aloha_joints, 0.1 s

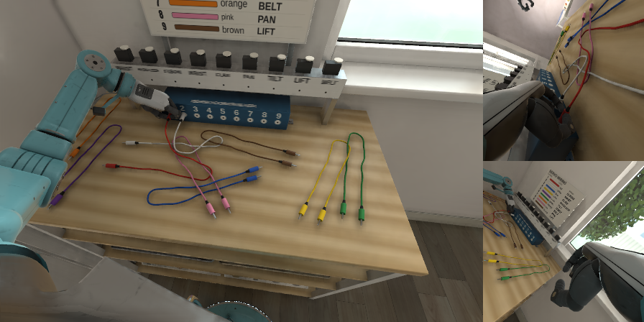R joints 40 54 21 129 90 -94 4, 436 -303 255, 23 22 -95, 76 57 31, 10, tips 18 29 107, 18 64 108, 6 43 74. L joints 41 48 -1 74 87 -85 -92, 562 426 23, 38 -4 -92, -19 98 -12, 0, tips 21 -37 107, 19 -57 108, 7 -45 63. Torso joints 206. Base. Camera 180 28 451, 56 23 -79, 38 -92 0
[0.714, 0.834, -0.014, 1.286, 1.524, -1.488, -1.614, 0.00, 0.021, -0.037, 0.107, 0.019, -0.057, 0.108, 0.007, -0.045, 0.063, 0.702, 0.950, 0.359, 2.249, 1.569, -1.639, 0.075, 0.10, 0.018, 0.029, 0.107, 0.018, 0.064, 0.108, 0.006, 0.043, 0.074, 0.206, 0.000, 0.000, 0.000]

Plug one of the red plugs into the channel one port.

[0.709, 0.836, -0.011, 1.295, 1.526, -1.487, -1.610, 0.00, 0.020, -0.037, 0.107, 0.019, -0.056, 0.108, 0.007, -0.045, 0.063, 0.703, 0.950, 0.358, 2.249, 1.569, -1.638, 0.075, 0.10, 0.018, 0.029, 0.107, 0.018, 0.064, 0.108, 0.006, 0.044, 0.074, 0.206, 0.000, 0.000, 0.000]
